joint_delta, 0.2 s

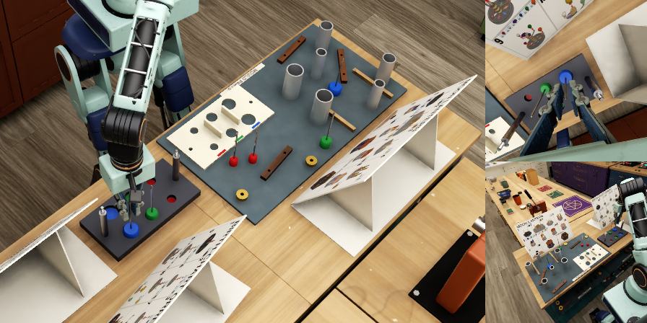R joints 17 48 -30 75 25 63 -42, 526 -338 111, 1 0 -100, -12 -99 0, 14. Torso joints 404. Base. Camera 1296 -801 1539, -41 42 -81, 62 78 9

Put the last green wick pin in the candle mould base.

R499491498496496511502500 B500500500
